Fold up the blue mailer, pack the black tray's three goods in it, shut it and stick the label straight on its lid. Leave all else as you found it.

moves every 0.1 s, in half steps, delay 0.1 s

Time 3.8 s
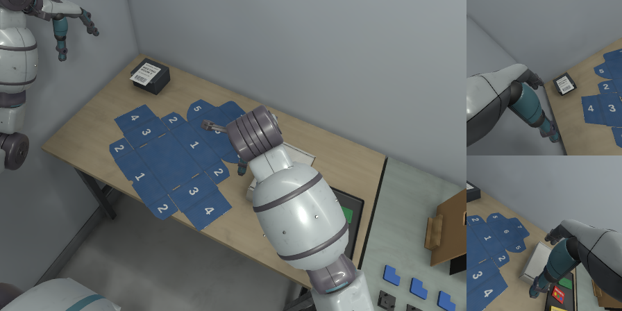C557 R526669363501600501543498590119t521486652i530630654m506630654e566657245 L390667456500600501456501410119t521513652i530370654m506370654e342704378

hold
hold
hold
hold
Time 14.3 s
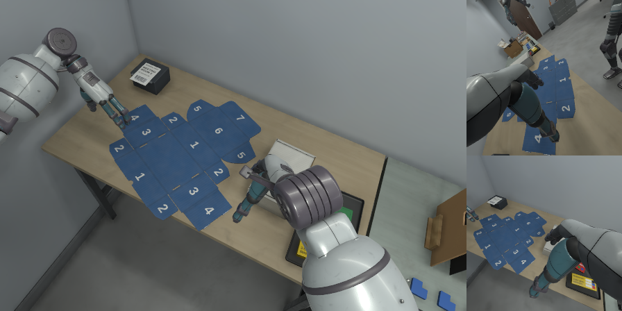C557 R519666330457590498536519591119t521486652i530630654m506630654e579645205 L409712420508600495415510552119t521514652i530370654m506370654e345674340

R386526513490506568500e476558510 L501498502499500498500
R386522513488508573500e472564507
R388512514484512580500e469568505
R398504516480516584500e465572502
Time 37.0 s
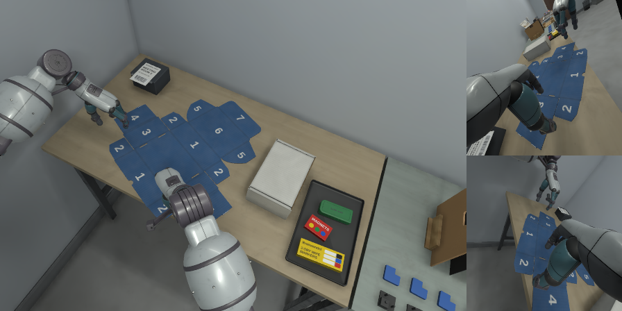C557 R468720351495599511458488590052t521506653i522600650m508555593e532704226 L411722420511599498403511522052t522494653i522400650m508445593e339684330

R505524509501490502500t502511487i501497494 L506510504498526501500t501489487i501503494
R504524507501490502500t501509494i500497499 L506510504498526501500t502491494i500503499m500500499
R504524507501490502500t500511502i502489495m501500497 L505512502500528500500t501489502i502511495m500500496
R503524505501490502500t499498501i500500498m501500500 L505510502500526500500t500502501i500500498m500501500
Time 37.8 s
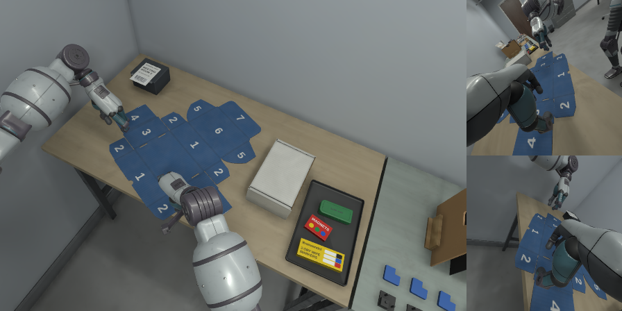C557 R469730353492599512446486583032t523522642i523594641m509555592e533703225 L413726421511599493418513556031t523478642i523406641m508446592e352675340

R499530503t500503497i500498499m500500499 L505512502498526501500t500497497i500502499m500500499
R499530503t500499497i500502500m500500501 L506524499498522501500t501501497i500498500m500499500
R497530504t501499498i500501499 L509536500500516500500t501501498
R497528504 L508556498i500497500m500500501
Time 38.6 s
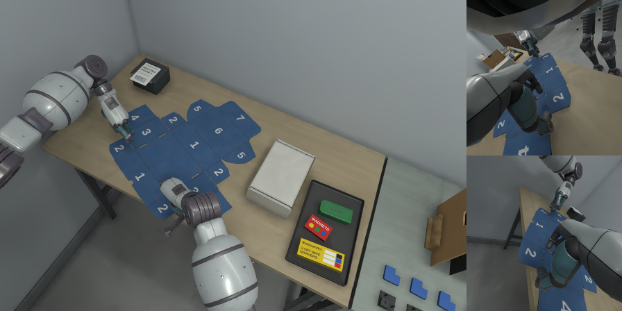C557 R468741355492599511445486583033t523521639i524595640m509554593e530705224 L416740420510599490432514572033t524479639i524405640m508446593e365670345

R500500500
hold
hold
R496520506 L503522496
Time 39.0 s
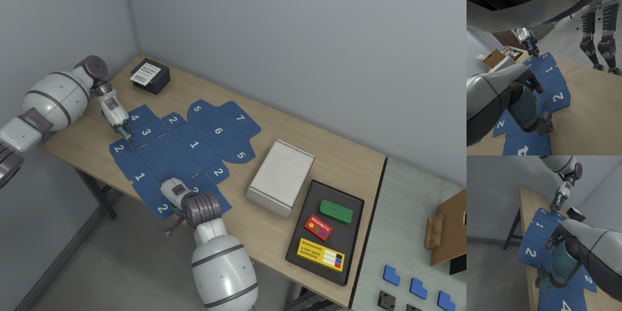C557 R468741355492599511445486583033t523521639i524595640m509554593e530705224 L416740420510599490432514572033t523479639i524405640m508446593e365670345

R494540510 L507540492
R490542512 L510542488498502501500
R491522513 L511522490
R491508513 L511508490
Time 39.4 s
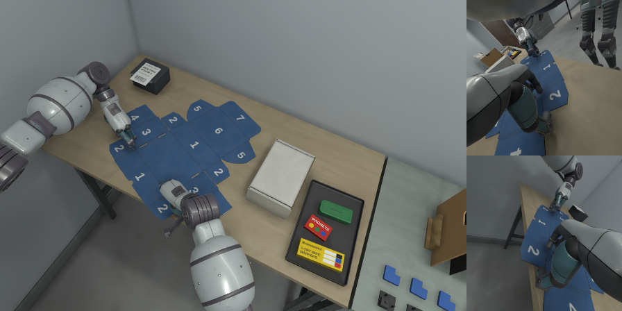C557 R467747356492599511445486583033t523521638i524595640m509554593e528706225 L417746419510599490432514572033t524479638i524405640m508446593e368671345

R488508513 L511508486
L508506489
Rt501500500
hold
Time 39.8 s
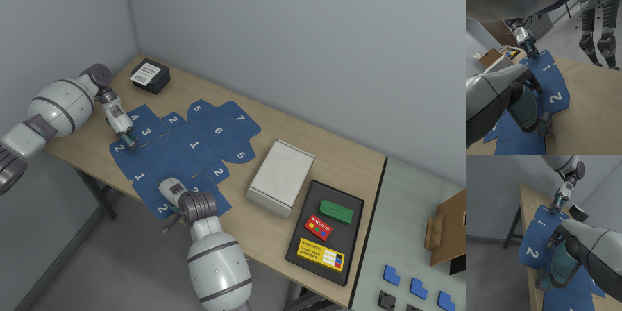C557 R466747358492599511445487583035t522519639i524595640m509554593e527706227 L418746417509599491432513572035t522481639i524405640m508446593e367673343

Rt502502500 Lt501497499
hold
R499508503503498501500 L503510492497498499500t502497499
R503508496503496501500t502503500 L504508482497494499500t502497499
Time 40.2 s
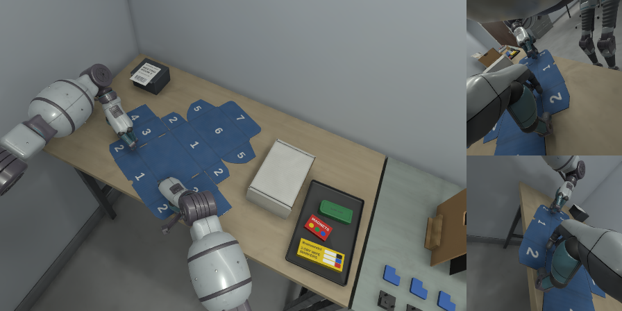C557 R466747358493599511445487583035t523519638i524595640m509554593e527706228 L418746417509599491432513572035t522481639i524405640m508446593e367673343

R512508489503492501500 L503508467497492499500
R518506482502488504500 L503508453496488497500t503496499
R525506478502486504500 L505508444498486496500t503495499
R528506475502486504500 L504508437496484497500e432556445
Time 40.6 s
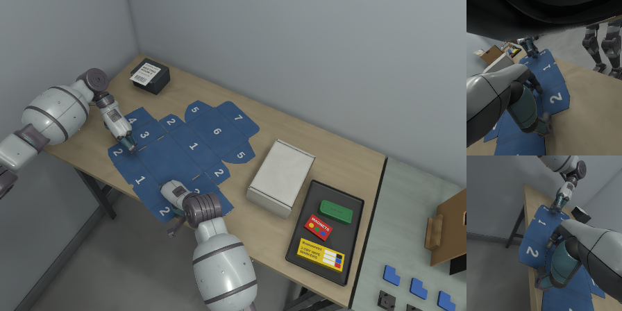C557 R469747355492599511440487579034t524520638i524595640m509554593e530705226 L418746412509599492427512568035t522481639i524405640m508446593e359680338

R529506474501484502500 L505508435496484497500t503495498
R528506477501484502500 L505508435496484497500t503494498
R528506477501484502500 L507506434495484496500
R528506477501484502500t500503500 L508506436495484496500
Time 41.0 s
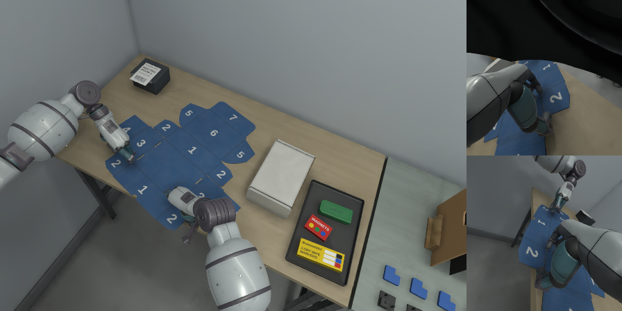C557 R475747350491599510432487572034t524520638i524595640m509554593e536702222 L418746400509599493421511560035t523480639i524405640m508446593e346690327

R528506475501484502500 L508506433496484497500
R527504477499484503500 L509504435498484496500t502494498
R527504477499482503500t500503500 L509504435496482497500
R527504477501482502500 L511504434496482497500
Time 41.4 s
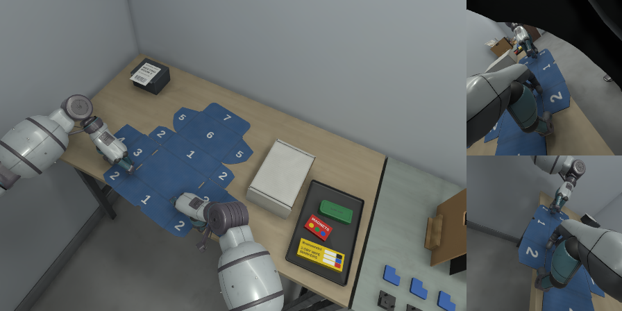C557 R481747345490599509425487564035t524520638i524595640m509554593e542698219 L419747388511599494415512551034t524480638i524405640m508446593e336697316

R525504478501484502500t500504500 L512502436496484497500t501494498
R523504479499486503500 L512502440498486496500
R519504484499488503500 L511502447498488496500
R513504486501490502500 L510502457499488498500t500494498
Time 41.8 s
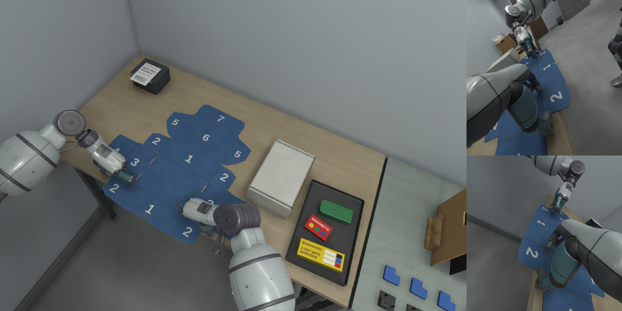C557 R487747340489599508418486556035t523520639i524595640m509554593e545695217 L420747377512599495410513541034t525480638i524405640m508446593e328702306

R507504492501492502500t501505499 L509502469
R502504495 L506502481497496499500
Rt501506499 Lt500494498
hold
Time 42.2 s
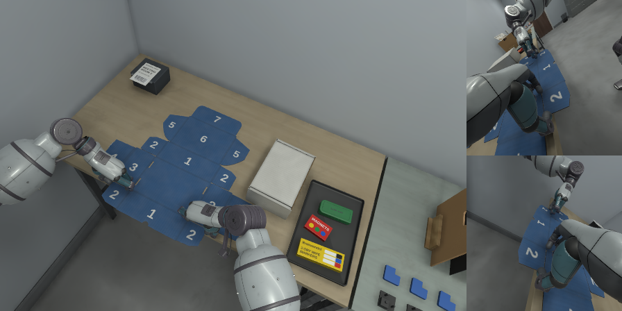C557 R489747339488599508416486552035t523520639i524595640m509554593e547694216 L420747372512599495408513537034t524480638i524405640m508446593e325704300

Lt499494498
Rt500506498
hold
R496502500t500505501i499502503 L504498498
R504486495t499501508i498505508 L496482500t499493499
R511466495500498500500t499500512i498508514 L488464508
R509444509t496499512 L498452532
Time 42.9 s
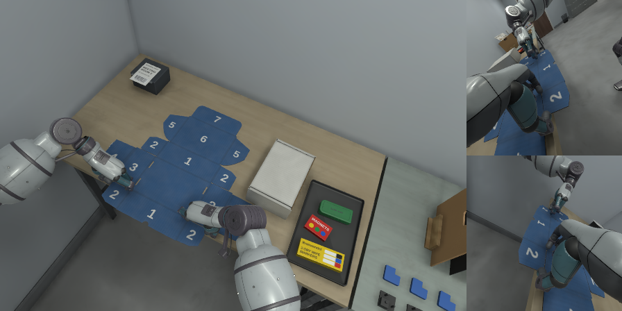C557 R489746338488599508416486552036t522520641i523598643m509554593e547694215 L420746372512599495408513537032t523478637i524405640m508446593e324704301

R495436530497498499500t500492507i500507506 L516456557t500503501
R484456562495496496500t502490503e494480577 L534474579t500506501
R477482588495494494500t501491501 L540492592
R475498600494494492500t501494500 L543500597
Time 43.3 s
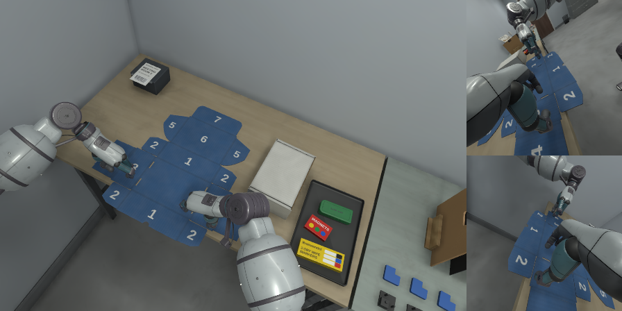C557 R489735344490599507415488551047t522514653i521607654m509554593e549690223 L422737382513599495408514537030t523476638i524405640m508446593e329700309

R474500599495494491500i500501500 L544500599
R473496597497494490500t500498500 L543496597
R475502591498494492500t499499500 L542498595
R480524575499496494500 L542498595
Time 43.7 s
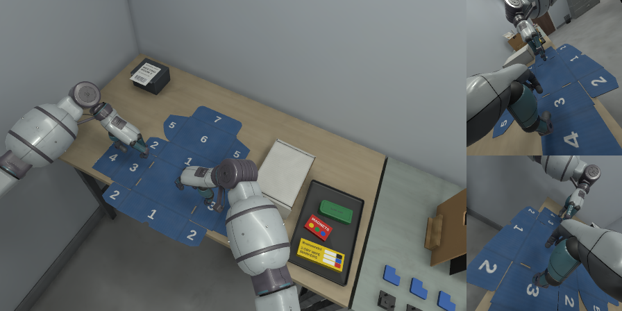C557 R484735363495600502412494547053t522508653i521608655m509554593e540687245 L431737402513599494408514537033t523479638i524405640m508446593e346694324

R487550554500496496500 L543504593
R493556526 L541528571
R498542510501500497500 L536552544
R502532499 L521556519
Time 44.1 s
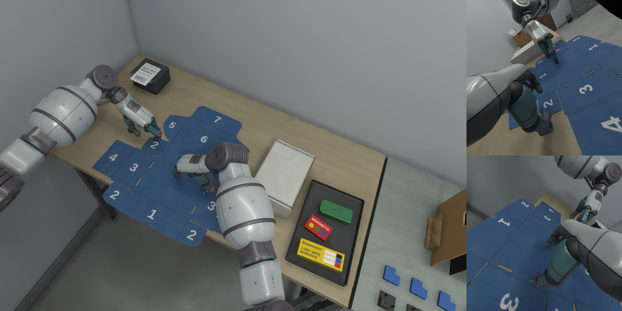C557 R480742375497600501410497544054t521507653i521608655m509554593e531686258 L439738419513599494408515537033t523479638i524405640m508446593e364683337

R499530498 L512540505
R500530496501500502500 L508526498
L513518495
R503530496 L518510495
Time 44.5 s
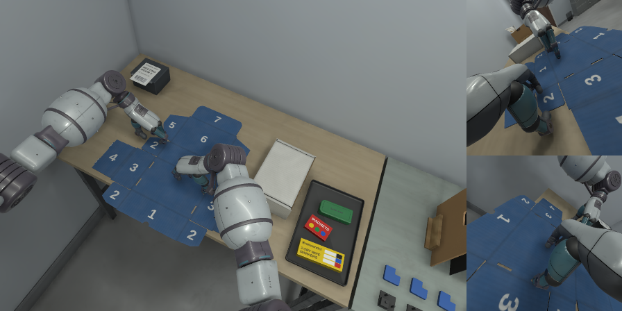C557 R480744375499600501410499545055t521506653i521608654m509554593e530686259 L443746421513599494408514537033t523479638i524405640m508446593e371680338

L521508496t499500501
Rt500502501 L514506497
hold
Rt501503501 Lt501499501
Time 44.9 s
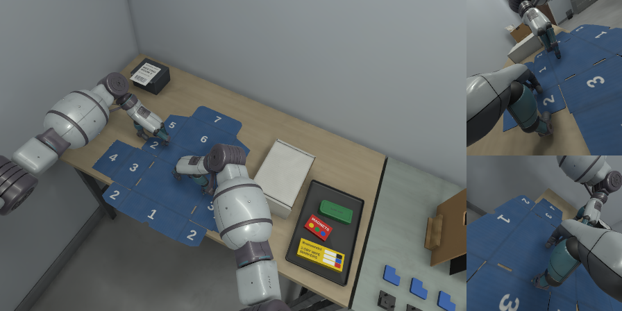C557 R480744375499600501411499545055t521506653i521607654m509554593e530686259 L445747420512599496408513537035t522480638i524405640m508446593e371682337

Ri502502501
Ri502503501 Lt502498501
Rt501504500 L507506501t502498500
L506498499
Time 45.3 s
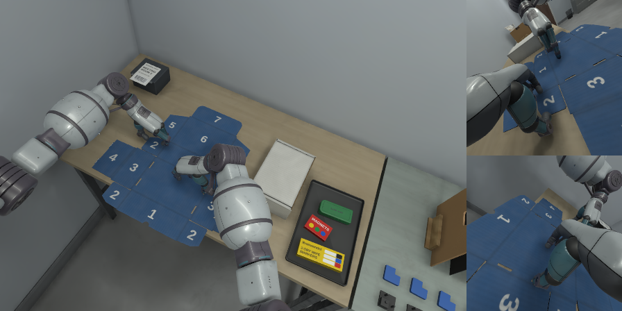C557 R480744375499600501411499545054t521507653i521608655m509554593e530686259 L445746420512599496408512537035t522481639i524405640m508446593e371682337

Ri501499500m500500499 L505486497t502497500
Rt501507500i501493500m500500496 L507474496
Rt500511501i501489500m500499496 L513462495t502496499
Rt500510500i501492500m500499496 L521454492t502495498
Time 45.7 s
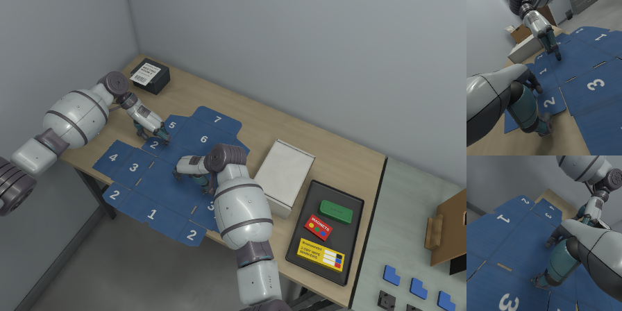C557 R480744376499600501411499545055t522506653i521608655m509555592e531686258 L445744419512599495408513537036t523481640i524405640m508446593e370683337

Rt500508500i501495500m500500496 L534450487
Rt500507500i501497500m500500496 L548450480t502494497
Rt500506500i500498500m500500496 L562460471
Rt500505500m500501498 L570478466t501495498
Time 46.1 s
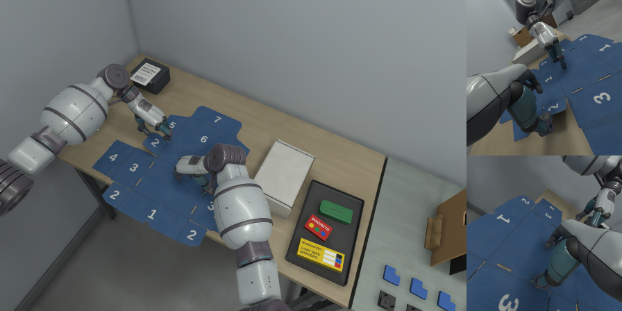C557 R480744376499600501410499545055t521506653i521607654m509554587e530686259 L449733418512599496408513537035t524480639i524405640m508446593e369683337

Ri500499500m500501500 L572500465
Rt501503501m500500502 L571518468
Rm500500503 L564538472t501502502
Ri501499501m500500503 L552556478t501504503
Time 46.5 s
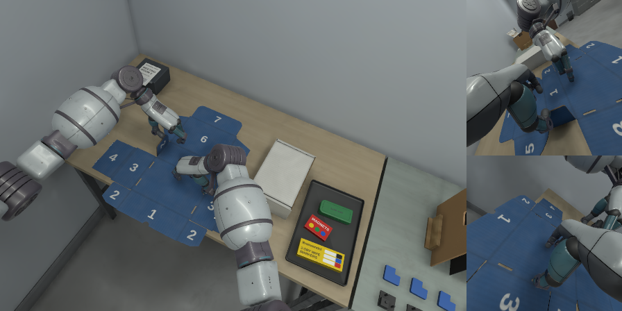C557 R480744375499600501410499545055t521507652i520608654m509555585e530686259 L463730410512599496408513537028t524473635i524405640m508446593e374685335

Rm500500503 L538570483t500507504
Rt501502500 L529574490t499506502
Rt500502500m500500502 L520560494t498504501
Rt500503500 L508536498t498503501
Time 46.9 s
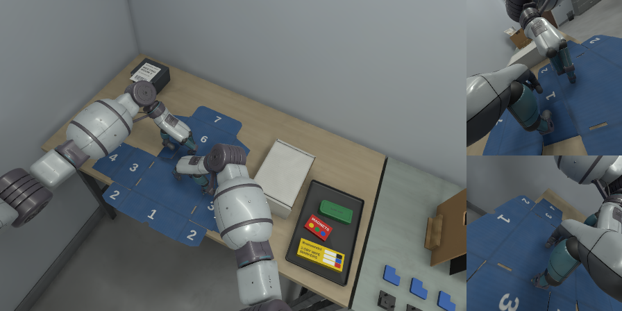C557 R480744375499600501410499544054t521506653i521608655m509554589e530686259 L471741406512599495408513537032t524478639i524405640m508446593e380688332

L494492505t498502501
L476456514
Rt500502501 L451434532t500501500
L425442543
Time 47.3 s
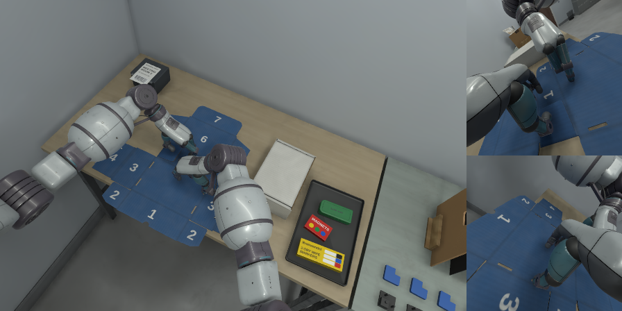C557 R480744375499600501410499544054t521507653i521608655m509554590e530686258 L470741406512599495408513537035t522480639i524405640m508446593e379688332

L413460540t501499500
Rt500504500i501498500 L412462534
Rt500507500i501495500m500500498 L412456525
Rt500510500i501493500m500500496 L407458511
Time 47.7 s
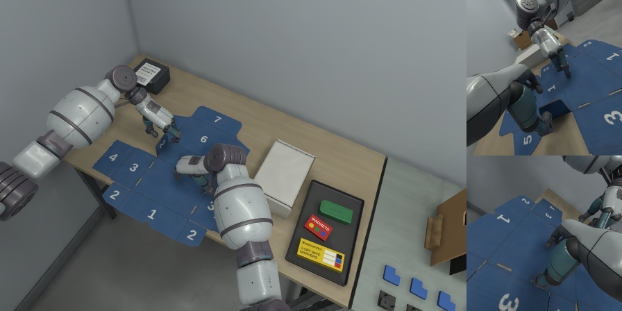C557 R480744376499600501410499544054t521506653i521607655m509554590e530686259 L454729414513599495408514537034t523480639i524405640m508446593e369685335

Rt500508500i501494500 L400476502t500500499
Rt500506500i501496500m500500496 L395498497e418506485
Rt500505500i501497500m500500496 L394522494
Rt500504500i500498500m500500498 L394530494
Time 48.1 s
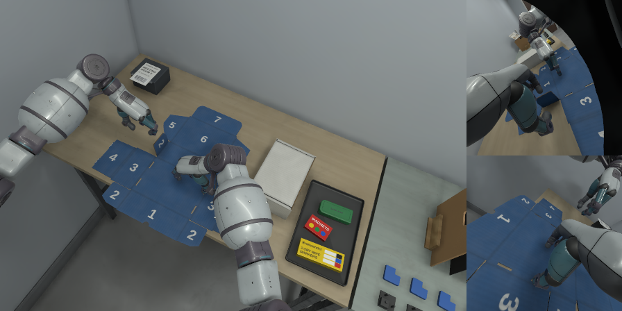C557 R480744376499600501410499545055t522506653i521608654m509555586e530686259 L434723414513599496408513537034t523479638i524405640m508446593e355685334

Rm500500501 L398538489
Rt500503501i500499501m500500503 L401550483
Rm500500504 L422570479
Rm500500504 L452588480
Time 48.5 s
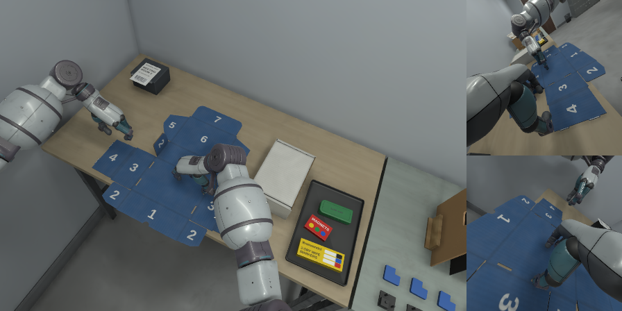C557 R480744376499600501410499544055t521506653i521608654m509555585e531686259 L413730411513599495408514537034t523479638i524405640m508446593e340687328

L481586485
Rt500505500i501497500 L499564494
Rt500509500i501494500m500500497 L508536498
Rt500510500i501493500m500500496 L514520497
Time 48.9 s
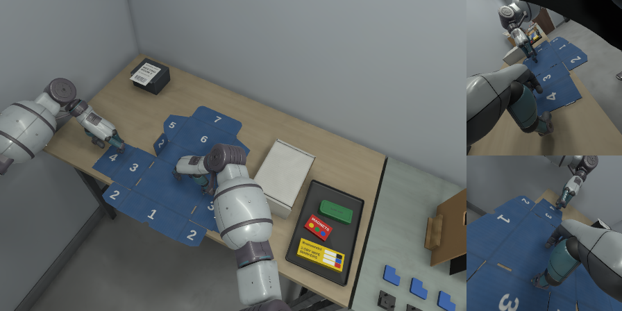C557 R480744376499600501410499544054t521506653i521607655m509555589e531686258 L407745408513599495408514537034t523479638i524405640m508446593e337692323

Rt500508500i501494500 L518512495
Rt500506500i501496500m500500496 L520508494
Rt500505500i501497500 L515508495t500500501
Rt500504500i500498500m500500499 L510508497
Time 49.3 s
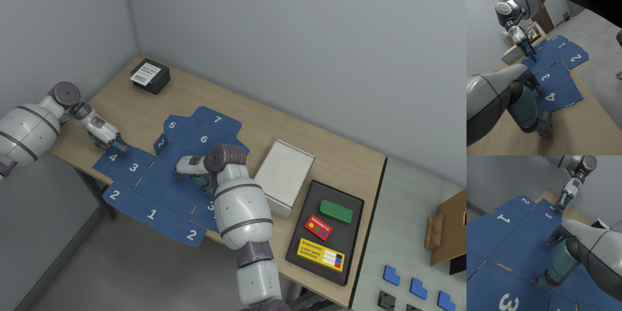C557 R480744375499600501410499544055t521506653i521608655m509555585e530686259 L409747407513599495408513537034t523479638i524405640m508446593e338692322

Rm500500502
Rt500504501i500499501m500500504 Lt501498500
Rt500503501m500500504
Ri501500500m500500504 L507508501
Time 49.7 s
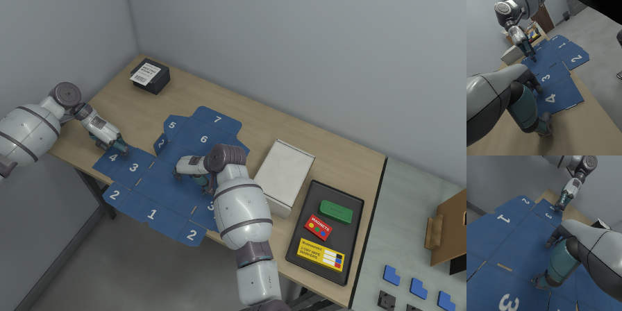C557 R480744375499600501410499544055t521506653i521607654m509555585e530686259 L410746406512599496408513537035t523481639i524405640m508446593e338693322

L508500498t501497500
Rt500505500i501498500 L507490496
Rm500500499 L510478497
Rt500504500i500499500 L513466495
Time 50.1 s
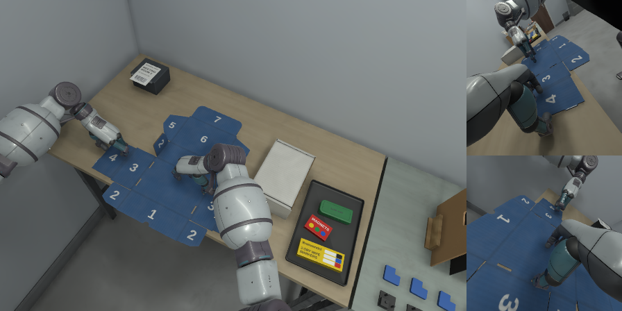C557 R480744376499600501410499544055t521506653i521607654m509554589e531686259 L410746406512599495408513537035t523481640i524405640m508446593e337693322

L521456492t502495498
Ri500499500m500500501 L528450488t502494497
Rt500503501 L543448483t502493497
Ri500500501m500500502 L558452473
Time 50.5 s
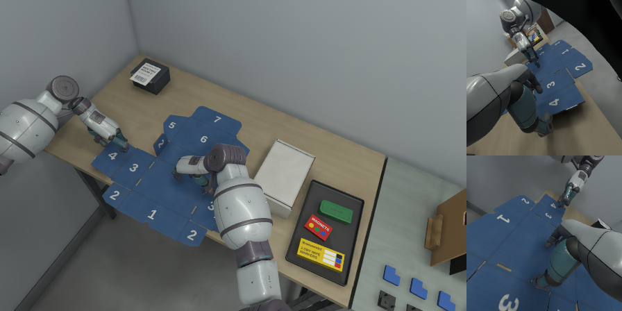C557 R480744376499600501410499544055t521505653i521607654m509554588e530686259 L412737405512599496408513537036t523482640i524405640m508446593e336692322

L572466465t501494497
L578484463
Rm500500501 L580500464
Rt501506500i501497500 L568510470t501500501
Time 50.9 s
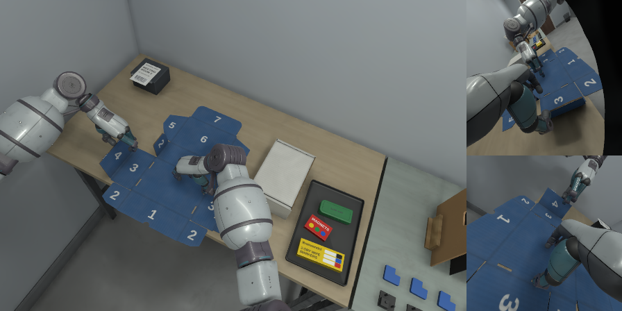C557 R480744375499600501410499544054t521506653i521607655m509554590e530686259 L424727399512599496408512537030t524476636i524405640m508446593e339693322

Rt501509500i501493500m500500496 L514494497
L455472525499498498500t501501502
Rt500508500i500494500 L419458535499494498500t500501501
Rt500506500i500496500m500500496 L421464518498488496500t499501501
